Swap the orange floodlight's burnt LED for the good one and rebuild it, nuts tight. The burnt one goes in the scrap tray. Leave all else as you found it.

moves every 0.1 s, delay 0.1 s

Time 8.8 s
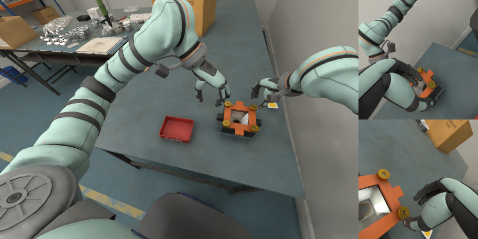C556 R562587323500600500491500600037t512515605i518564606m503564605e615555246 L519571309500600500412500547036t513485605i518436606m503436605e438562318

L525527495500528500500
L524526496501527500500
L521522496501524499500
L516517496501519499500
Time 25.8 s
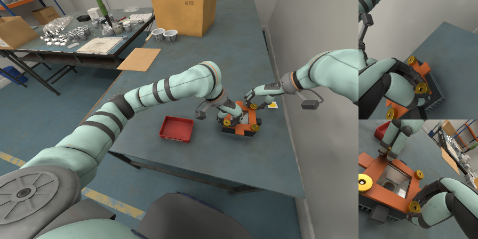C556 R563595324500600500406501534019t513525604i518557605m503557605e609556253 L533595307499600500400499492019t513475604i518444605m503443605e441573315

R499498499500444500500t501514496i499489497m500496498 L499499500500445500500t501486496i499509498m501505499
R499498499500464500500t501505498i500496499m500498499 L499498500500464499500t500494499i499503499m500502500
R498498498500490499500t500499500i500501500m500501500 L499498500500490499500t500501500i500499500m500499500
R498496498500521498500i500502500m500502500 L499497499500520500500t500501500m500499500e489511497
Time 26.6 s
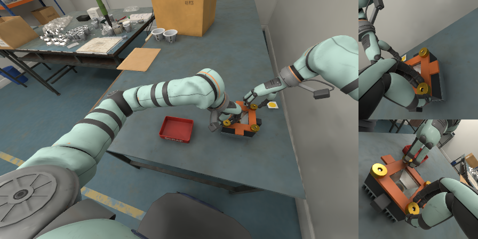C556 R562594324501600499407501536026t513521604i518560605m503559604e613554249 L533594307498600500400498495025t513479604i518441605m503440605e441573315

R499498499501558500500 L499498500499557499500i500496500
R499498499501550501500 L500498500499550499500i499498500
R499498499501541501500t500503500i500498500m500497500 L500499499500542499500t500497500i499502500m500502500
R499500499501532501500t500510500i500492500m500491500 L500500499500532499500t500491500i499508500m500509500
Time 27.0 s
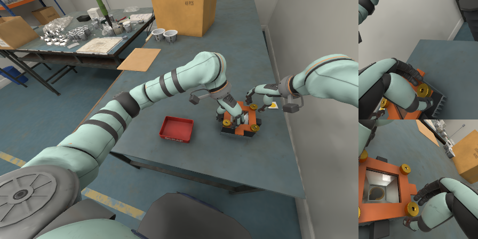C556 R563594324500600499462501592036t512515604i518564605m503564605e617546245 L533594307499600500428500569036t513485604i518436605m503436605e451571316

R499502500501524500500t500512500i500489500m500488500 L499502499500523500500t500489500i500512500m500512500
R498502500500514500500t500502500i500499500m500499500 L499501499500513500500t500496500i500502500m500501500
Rt501507498i500497499m500499499 L500500499500504500500t500491498i500503499m501500499
Rt502515496i500493498m501498498 Lt501484495i500507497m501501498
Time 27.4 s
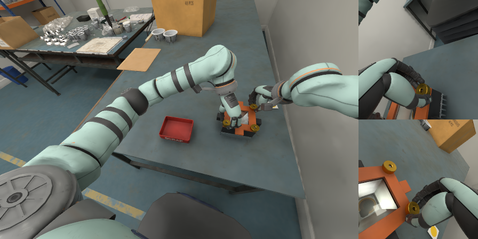C556 R562595324500600500491500600024t512521605i518558605m503556606e615546246 L533595307500600500452501588023t513479605i518443605m503443605e456570316

R500499499500497500500t503520494i500488497m501494498 L499499499501496500500t501481494i500509497m500504498
R500498498500477500500 L500499499501476500500t501481494i499511497m500506499
R499498498499454500500t503519494i499488497m500493498 L500498499500454500500i499511497m500506498e472514498
R500499499500444500500t502518494i499487496 L500498499500444500500t500484495i499510497
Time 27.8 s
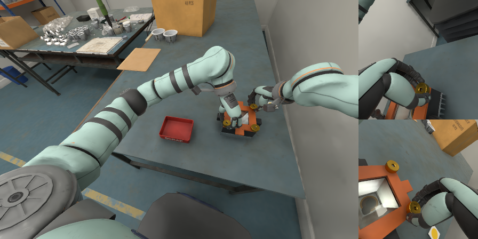C556 R562595324501600499467501594020t513525604i519557605m504556605e617547244 L533595307499600501431499573019t514476604i518444605m503443605e449573315

R500499499501442500500 L500499499500441500500t501483495i499511497
R500498499501441500500t501517494 L500499500500441499500t500483494e483500500
R499498499500441501500 L500499500500442499500
R499499499500441501500 L500499500500442499500e510491503
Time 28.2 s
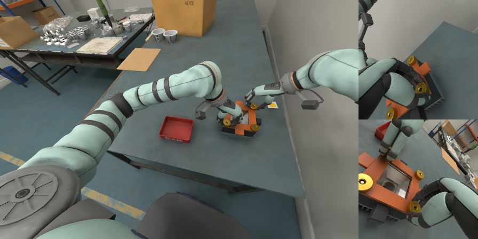C556 R563595324501600500406501534019t513525604i518557605m503556605e610554253 L533595307499600500400499492019t514475604i518444605m503443604e441572316

R499498499500444500500t501514496i499490497m501494498 L500499500500444499500t500486496i500510497m500505499
R498498499500464499500t500506498i500496499m500498499 L499498500500464499500t500495499i500504499m500502500
Rt501500500i500501500m500501500 L499498500t500501500i500499500m500499500
R499498498t500499500i500502500m500502500 Lt500501500i499498500
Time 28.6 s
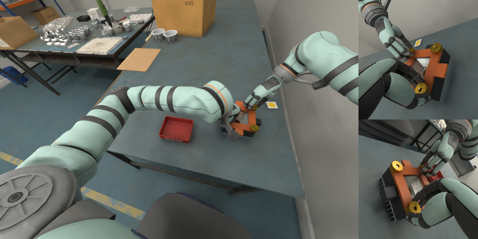C556 R563595324499600500405499470020t513523604i519557605m503556605e598553263 L533595307500600500425500434020t513476604i518444605m503443605e447568317

Rt500499500i500502500m500503500 Lt500501500i499498500m500498500
Rt500499500i500502500m500503500 Lt500501500i500498500m500497500
Rt500495500i500505500m500505500 Lt500506500i500495500m500495500
Rt499492500m500506500 Lt499508500i500494500m500495500
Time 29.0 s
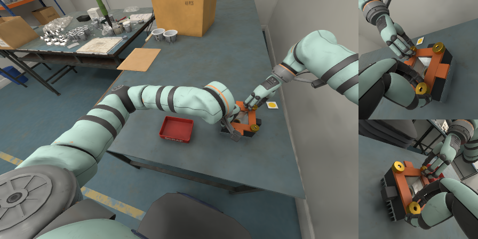C556 R563595324500600500405500470025t513521604i519559605m503558605e598553263 L533595307500600500425500434024t514478604i518441605m503441605e447568317

Ri499504500 Li500496500
Rt500496500 Lt499503500i500498500
Rt500499500 L500499498
hold
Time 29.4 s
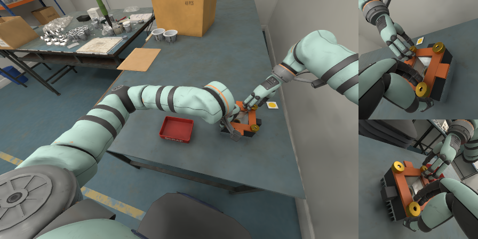C556 R563595324500600500405500470037t513514604i518564605m503564605e599553263 L533595307500600500425500434037t513485604i518436605m503436605e447568317

hold
R499496499500523500500 L499496499500524500500
R499494499500547500500 L499494499500548501500e478514496
R499495499501555500500 L499494499500556500500e484513496
R499497499501556500500 L499496500500556499500e495509497
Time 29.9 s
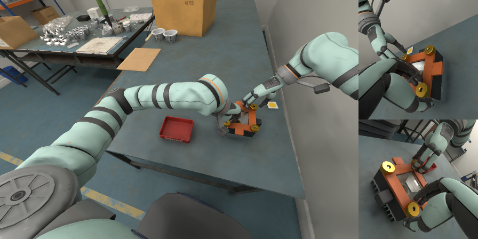C556 R563594324501600499401501515037t513514604i518564605m503564605e610553252 L533594307498600500403498474037t513485604i518436605m503436605e441571316

R499499499501556500500 L499498501500556499500e508506498
R499498499501554501500e514484483 L499499500500555499500
R499498499501547501500 L499499499500549499500
R499498499501539501500t500503500i500498500m500497500 L500498499500540500500t500497500i500502500m500502500
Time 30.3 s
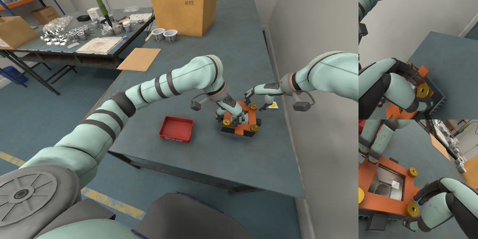C556 R562594324501600499437501578037t513514604i518564605m503564605e616547245 L533594307500600500412499547037t513485604i518436605m503436605e445572316

R499500499501530501500t500509500i500492500m500492500 L499500499500530500500t500491500i500508500m500508500
R499502499500521500500t500512500i500489500m500488500 L499503499500521500500t500488500i500511500m500511500
R499501499500511500500t500501500i500498500m500499500 L499502499500511500500t500498500i500501500m501500500
R499499500500504500500t501507498i500496499m500499499 L499499499500504500500t501493498i500502499m500499499
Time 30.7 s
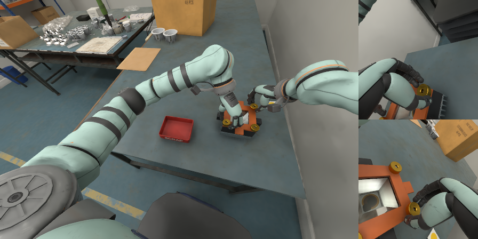C556 R562595324500600500481500598023t512521605i518557605m503556605e616544245 L533595307500600500446500584023t513479605i518444605m503444605e454569316

Rt502515495i500493497m501498498 Lt501487496i500505498m500500499
R499499499500496500500t502520494i499489497m501494498 L500499499501495500500t502481494i499510497m500504498
R499499499500476500500 L500499499501474501500
R500498498499455500500i499489497m500495499 L500498499500454501500t501482495i499511497m500505499e472511497
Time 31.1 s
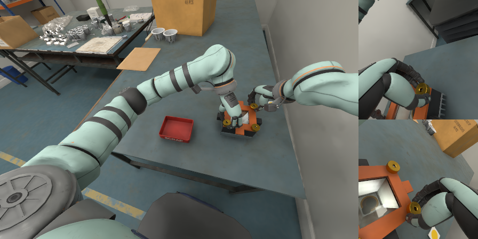C556 R562595324500600500481500598021t513523604i518556605m504556604e616544245 L533595307500600500445500584021t513477604i518444604m503443604e453569316

R500498499500446500500i500488497 L500498499500445500500
R500499500501445501500i500487496m500494498 L500499499500444499500m500505499
R500499499501444501500 L500499499500444499500e486499501
R499499499500444500500 L500499500500444500500
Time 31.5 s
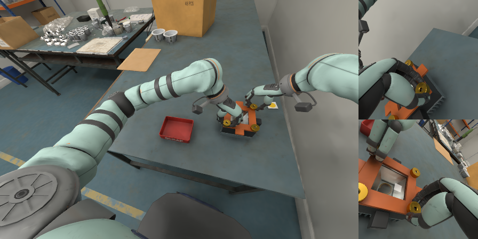C555 R563596324500600499413500549019t514524604i518556605m503556605e613552250 L533595307499600500401499510019t513475604i518444605m503443604e441572316

R499498499500444500500 L500499500500443500500e513490504
R499498499500447500500t500513497i499491498m501496499 L499499501500447499500t501487496i500509498m501504499
R499498499501468499500t500504499i500497500m500499500 L499498501500467499500t500496499i500503499m500501500
R498498499500494499500t500499500i500501500m500501500 L499498500500493500500t499500500i500499500m500499500
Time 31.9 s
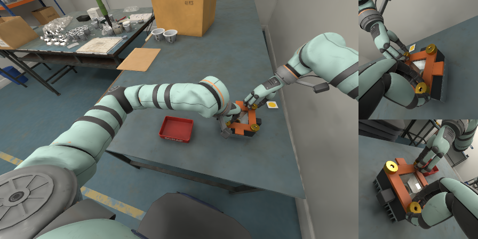C556 R562595324499600500404499473020t514523604i518556605m503556605e599553262 L533595307500600500423500437020t513476604i518444605m503443604e447566318

R499496499499522499500i500501500 L499497498500523500500t500501500i499498500m500498500
R499494498500545499500t500499500i500502500m500502500 L499495499499545500500t500501500i499498500m500498500
R499495498500554499500t500499500i500502500m500503500 L499495499500554500500t500502500i500498500m500498500e484513495
R499497498500555500500t500494500i500506500m500506500 L499496499500557500500t500507500i500495500m500495500e496512496
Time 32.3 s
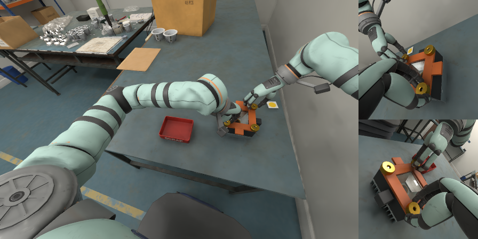C556 R562594324501600499401501516024t513521604i518558605m503558605e610552252 L533594307499600500403499474024t513478604i517441605m503441605e441570316

R499499499501556500500t500493500 L499498500499557499500t500507500i500495500m500496500e509507498
R499499500501554500500 L500499500499555499500
R499498499501547501500m500502500 L500498500500548499500
R499498499501539501500t499504500i500497500m501498500 L499498499500540499500t500496500i500502500m500502500
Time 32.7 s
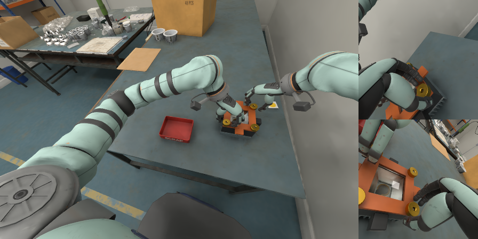C556 R562594324501600499444501583036t513515604i518563605m503563605e617544244 L533594307500600500417500555035t513484604i517436605m503437605e447570316

R499500499501529500500t499511500i500491500m501492500 L499500499500530500500t500490500i500508500m500508500
R499502499500521500500t500512500i500488500m500489500 L500502499500521500500t500489500i500511500m500511500
R499501499500512500500t500503500i500498500m500499500 L499502499501511500500t500499500i500502500m500500501
R499500499500504500500t501507498i499496498m500500499 L499500499501504500500t500494498i500500499m500498499
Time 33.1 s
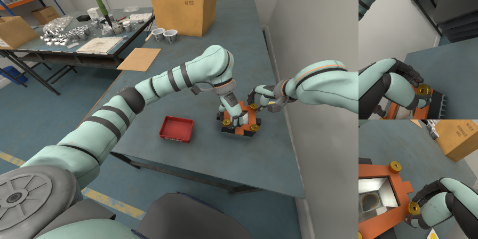C556 R562595324500600500480500598023t512522604i518557606m504557605e616542245 L533595307500600499444501583024t513479605i517443605m503443605e453569316

Rt502515495i499492497m500499499 Lt501487496i500503499m500499499
R500499499500496500500t503518494i499489497m500496499 L500499499500495500500t501481494i500509497m500504498
R499499499500476500500t503518494i499487496m500494498 L500499498500475500500t501483495i500508498e485510498
R499499499499455500500 L500498498500454501500t501483495i500511497m501506499
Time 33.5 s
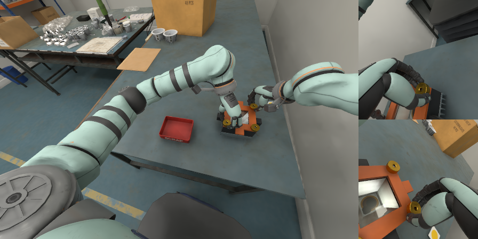C556 R562595324500600500475500597020t512524604i518557605m503557605e616542245 L533595307500600500440500580020t513476604i518444604m503442604e450570316

R500498499500446500500 L500498499500445500500
R500498499501444500500t501517495m501495499 L500499499500443499500t502482494i499511497e476502499
R500499499501444500500 L500499499500444500500m500506498
R499499499500444501500 L500499500500444500500e500493503
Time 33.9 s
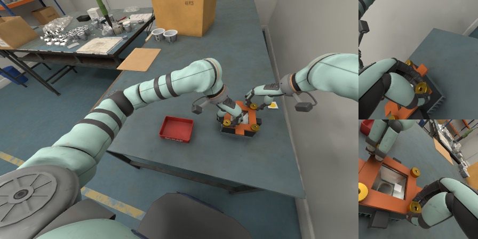C556 R563595324501600500419501558020t514524604i517557605m503556604e615548247 L533595307499600500402499521019t513475604i519444604m504443605e441571316

R499498499500444501500 L500499500500443500500
R499498499500448500500t500513496i500490498m500496499 L500498500500447499500t502487496i499509498m500505499
R498498499500468499500t500505499i500497500m500499500 L499498501501467499500t501495499i500503500m500501500
R498498498500493499500t501500500i500501500m500501500e490505507 L499498500500492499500t499500500i500499500m500499500
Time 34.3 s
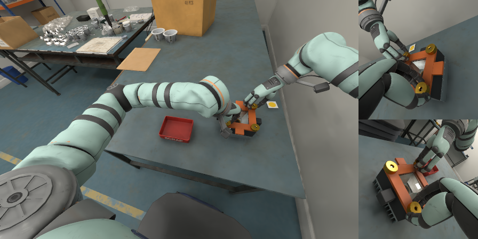C556 R562595324499600500404499473020t513524604i517556605m503556605e599552263 L533595307500600500423500437020t513476604i518444605m503443605e447564318

R499496498500522499500t500499500i500502500m500502500 L499496499499522500500t499501500i500498500m500498500e487511497
R499495499500545499500t500499500i500502500m500503500 L499495499499546501500t499501500i500498500m500497500e479515495
R499495498500554499500t500499500i500503500m500503500e533502467 L499495499500555500500t499502500i500498500m500497500e483513496
R499496498500556500500t500494500i500506500m500506500 L499496499500557499500t499507500i500495500m500495500e495510497
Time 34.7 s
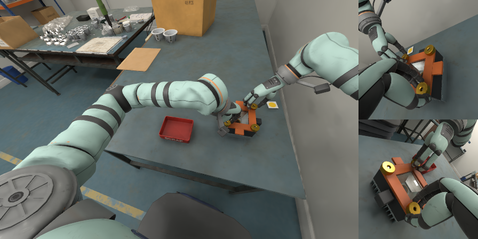C556 R563594324501600499401501515025t513521604i517559605m503559605e610554252 L533594307498600500403499474024t513478604i518441605m503440605e441569317

R499498499501557500500 L499498500500557499500t500507500e508507498
R499499499501555500500i500503500 L500499501499555499500t500506500
R498498499501547501500t500497500 L500499500499548499500i499499500
R498498499501538501500t500504500i500497500m500497500 L499498499500540499500t500496500i499503500m500503500
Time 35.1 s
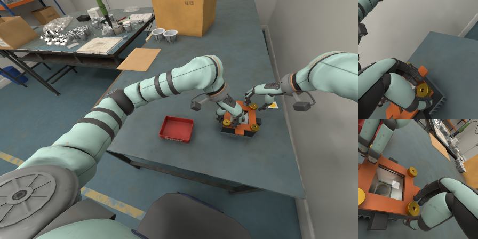C556 R562594324501600499445501583035t513516604i517564605m503564605e617546244 L533594307500600500416500555035t512484604i518436605m503436605e447570317

R499500499501529500500t500509500i500492500m500492500 L499500499500530500500t500490500i499508500m500508500
R499502499500521500500t500511500i500488500m500489500 L500502499500521500500t500489500i500511500m500512500
R499502499500512501500t500503500i500498500m500499500 L499502499501512500500t500497500i500502500m500501500
Rt501508498i500495499m500500499 Lt501493498i500503499m500500499
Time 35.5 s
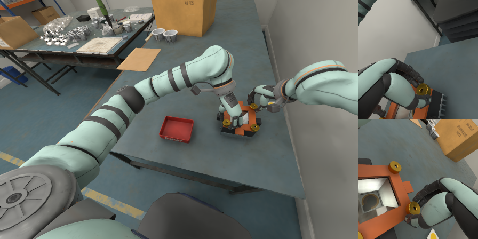C556 R562595324500600500481500598022t513523605i518557606m503557605e616544245 L533595307500600500446501584022t513478605i518444605m503444605e453568317

Rt502515495i500492497m501498498 Lt501485495i500506497m500501498
R500499499500496500500t502518493i500489496m501495498 L500499499500495500500t502482494i500510497m500504498
R499499499499476499500t502517494i499489496 L500499499500475500500e485509499
R499499499499455499500t502518494i499487496m500494499 L500498498500454500500t501482494i499511497m501506499
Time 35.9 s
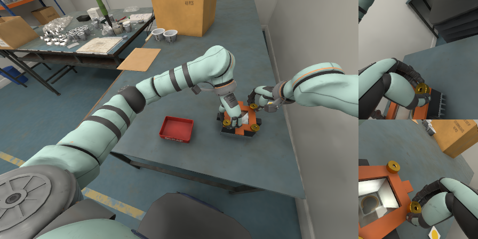C556 R562595324500600500480500598020t513524604i518557605m504557604e616544245 L533595307500600500445500583020t513476604i518444604m503443604e453568317

R500498499500447500500 L500498499500445500500
R500498499501445501500 L500499499500443500500e477501499
R500499499500444501500 L500499500500444499500i499512497
R499498499500443501500 L500499500500444499500
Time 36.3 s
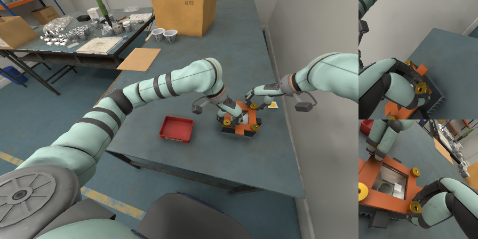C556 R563595324501600499413501549019t513525604i518557605m503557605e612552250 L533595307499600500400499510019t513475604i518444605m504443605e440569317

R499498499500444500500 L500499500500443500500e514490504
R499499499501448500500t501513496i499491498m500496499 L500498500500447499500t501487496i499509497m500505498
R498498499501468500500t500505499i500497500m500499500 L499498500500467499500t500495499i500503499m500502499
R498498499500489499500t500499500i500501500m500501500 Lt500501500i500499500m500499500
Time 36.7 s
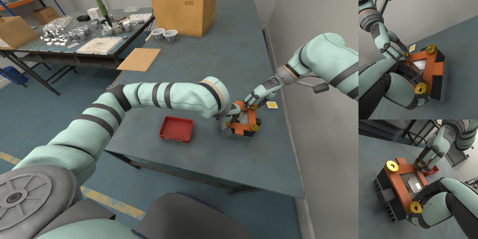C556 R563595324499600500402499479019t513525604i518557605m503557605e601553261 L533595307500600500419500441019t513476604i518444605m504443605e445565318

Ri500501500m500502500 Li500498500m500498500
Rt499499500i500502500m500503500 Lt500501500i500498500m500498500
Rt499499500i500503500m500503500 Lt500502500i500498500m500497500
Rt499494500i500506500m500506500 Lt500507500i500494500m500494500
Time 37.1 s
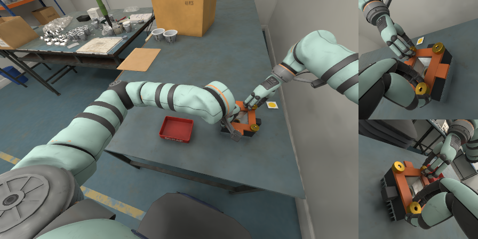C556 R563595324500600500405500469024t513522604i518559605m503559605e598553263 L533595307500600500425500433024t513478604i518442605m504441605e447564318

Rt499492500 Lt500507500i500494500m500496500
Ri500503500 Li500496500
Rt500496500
R499497498500514500500t500499500 L500497499500512500500
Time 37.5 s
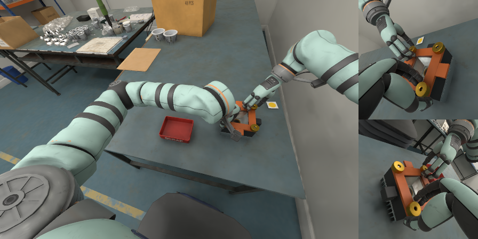C556 R562595324500600500405500469036t512516604i518564605m503564605e598553263 L533595307500600500425500433035t513484604i518436605m504436605e447564318

R499495498500537499500m501500500 L500495499500534500500
R500495498500552499500 L499495499500549500500
R500496499500557500500 L499497500500554500500e487513496
R500497499501559501500 L499498500500554499500
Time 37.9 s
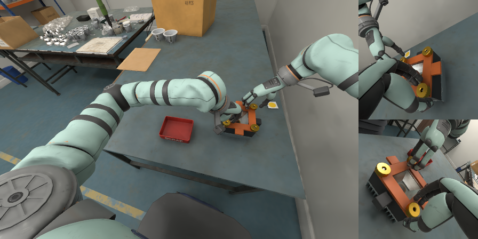C556 R562594324501600499401502516037t512514604i518564605m504564605e608553254 L533594307499600500404499472036t513485604i518436605m504436605e441566317

R500499499501558501500 L499499500499554499500
R499498499501553501500 L500498500500550499500
R498498500501545501500 L500498500500542499500
R499499500501535501500t500506500i500495500m500495500 L499500500500534500500t500495500i500505500m500505500
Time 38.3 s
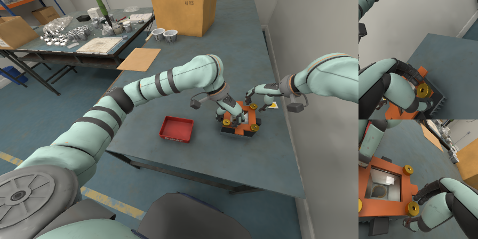C556 R562594324501600499456501590037t512514604i518564605m504564605e616543245 L533594307500600500417500557036t513485604i518436605m504436605e447568317

R499501499501526500500t500511500i500489500m500489500 L499502499501525500500t500489500i500511500m500510500
R499502499500517500500t500512500i500489500m500488500 L499502498501516500500t500489500i500511500m500511500
R499500499500508500500t500504500i500498500m500499500 L499500499t500497500i499502500m499500500
Rt501507498i499496498m500501499 L500499499500501500500t501492498i499502499m500499499
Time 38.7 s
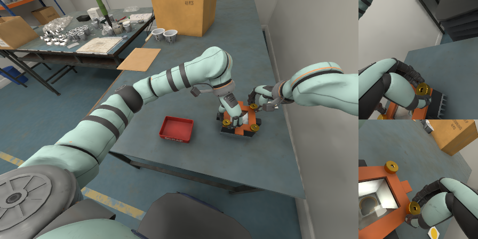C556 R562595324500600500489500599022t512522605i518556606m504555606e615542246 L533595307500600500441500580022t513479605i518445606m504445605e452567317

Rt502513496i499493497m500499498 Lt501486495i499506497m500501498
R500499499500487500500t502513495i499491497m500497498 L500499499500488500500e494507499
R500499499499464500500t502514496i500489498m500494499 L500499499500466500500t500485496i500509498m500504500
R500499499499450500500i500489497m500495499 L500499499500452500500i500509498m500504500
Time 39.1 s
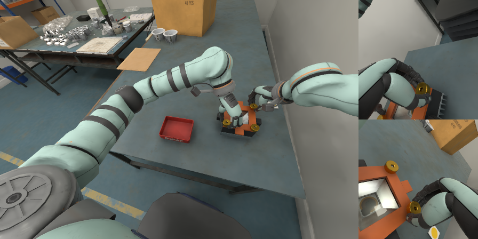C556 R562595324500600499474501596021t512524604i517557605m504557604e616543245 L533595307500600500429500571021t513477603i517444604m504443604e447569317

R500498499501446500500 L500498499500449500500
R500498499501444501500 L500499499500448500500m500504498e484498500
R500499499500443501500 L500499499500447500500t502486496
R500499499500442500500 L500499499500446500500
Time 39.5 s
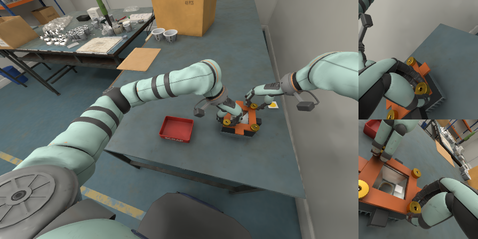C556 R563595324500600499411501546020t513524604i518557605m503556605e612551251 L533595307499600500400499500020t511476604i518444605m503444605e440567317

R499498499500442500500 L500499500500446499500e518490503
R499498499500451500500t500508498i500493498m500497499 L500498500500455499500t502492498i499505498m500503499
R499498499501474500500t500502500i500499500m500499500 L500498500500476499500t500499500i500501500m500501500
R499498498500503499500t500499500i500501500m500501500e499507500 L500498499500502500500t500501500i500499500m500499500
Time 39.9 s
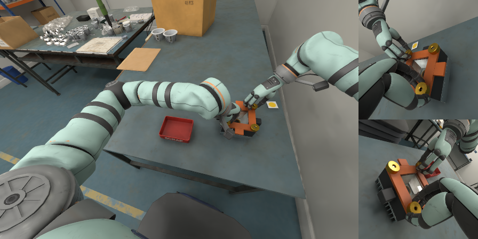C556 R562595324499600500403499475020t513524604i518556605m503556605e600552262 L533595307500600500422500438020t512477604i518444605m503444604e446563318

R499495498500532498500t500499500i500502500m500502500e521510481 L499496498500531501500t500501500i500498500m500498500
R500494498500551499500t500499500i500503500m500503500e534505468 L499495499500551501500t500501500i500498500m500497500
R499495498500558500500t500499500i500503500m500503500e533497466 L499495499500558500500t499502500i500498500m500497500
R499498499500559500500t500494500i500506500m500506500 L499497499499559499500t500506500i500494500m500495500e499512497
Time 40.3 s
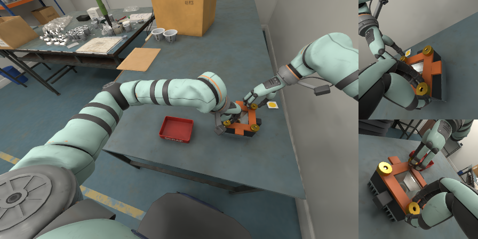C556 R563594324501600499403501524025t513521604i518559605m503558605e611554251 L533594307498600501402498482025t512479604i518442605m503441604e440566317

R500499499501559500500i500504500 L499498501499558499500
R499499499501555501500t500495500 L500499501499555499500t501505500m500497500
R498497499501546501500 L500498500499547499500m500498501
R498499499501538501500t500506500i499496500m500496500 L499499499500538499500t501495500i499504500m500504501
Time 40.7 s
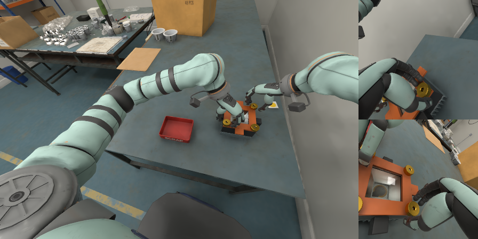C556 R562594324501600499454501589035t513516604i518563605m503564605e617545244 L533594307500600500422500562035t512484604i518436605m503437604e448567317

R499501500501529500500t500511500i499490500m500490500 L499501499500528500500t501488500i499510500m500510500
R499502500501519500500t500511500i500489500m500489500 L499502499500519500500i499511500m500511500
R499500499500509500500t500503500i500498500m500499500 L500501499501509500500t500497500i500501500m500501500
Rt501508497i500497498m500501499 Lt500494498i500502499m500499499
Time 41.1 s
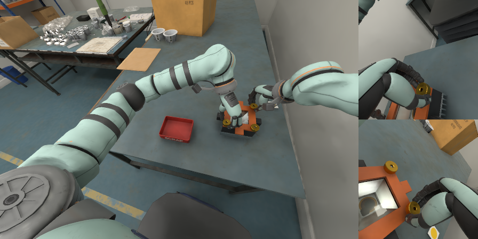C556 R562595324500600500490500600022t512522605i518557606m503556605e615544246 L533595307500600500451501587022t513478605i517444606m503444606e454566317

R499500499t502514495i499493497m501499498 Lt500487496i500505498m501501498
R499500499500491500500t502515495i499491497 L499499499500491500500t501485496i500508498
R500499499500469500500t502515496i499491498m500496499 L499499498500469500500t501485496i500509498m500505499e479510499
R500499499500451500500 L500499498500450500500
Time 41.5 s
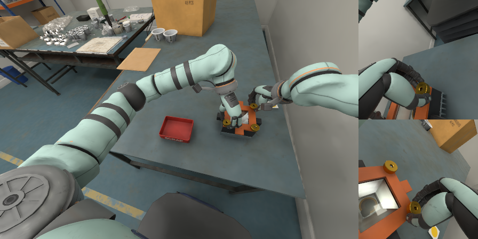C556 R562595324501600499479501598021t512524604i517557605m504557604e616545245 L533595307500600500441500581021t513477604i518444605m504443604e450567317

R500499499500444500500i500490498 L500499499500443500500t501485496
R500499499500442501500 L500499499500442500500e476499500
R499499499500442501500i500489497 L500499499500443499500t502485496
R499499499500441501500 L500499499500442499500
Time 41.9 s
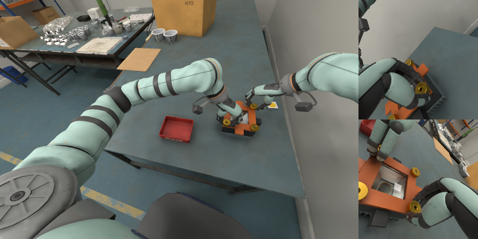C556 R563595324501600500413501549020t513525604i517558605m503557604e612552250 L533595307499600500400499508020t513476604i518444605m503444605e439566318

R499499499500441500500 L500499500500442500500
R499498499500449500500 L500498500500449499500e524489503
R499496499500471500500 L500496499500471499500
R499495498 L500495499
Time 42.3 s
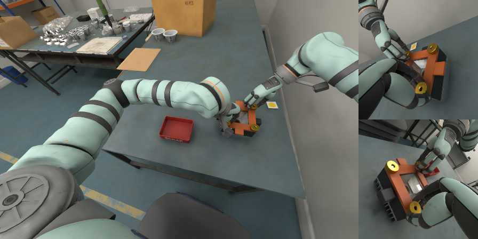C556 R562595324499600500404499472020t512524604i517557605m503556604e599553263 L533595307500600500424500435020t513476604i518444605m503444605e446561319

R499495498 L500495499
R499495498500500499500 L499495499
hold
L500498499
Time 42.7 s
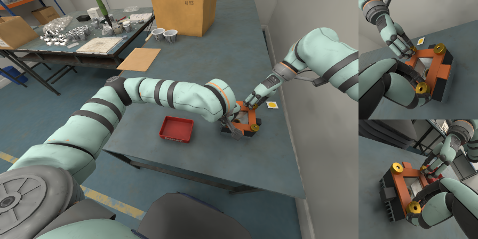C556 R562594324499600500405499469020t512524604i517557605m503556604e598552263 L533594307500600500426500433020t514476604i518444605m503444605e447560319

hold
hold
R500491498500501500500 L499492499
R502485498500504500500 L497486502
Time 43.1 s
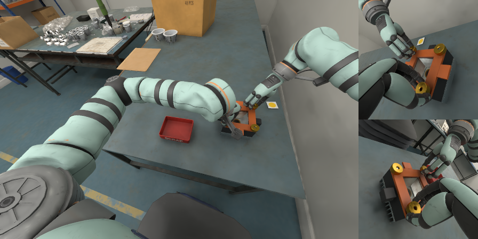C556 R563593324500600500405500469020t512524604i517557605m503556604e599551263 L533594307500600499426499433020t514476604i518444605m503444605e447559319

R515487498500513500500 L490486512501504500500
R529494498500522500500 L482492524500507500500t501486496i499509497m501506498
R534505497500527500500 L477503532500508500500
R531516497500528500500 L475513534500509500500
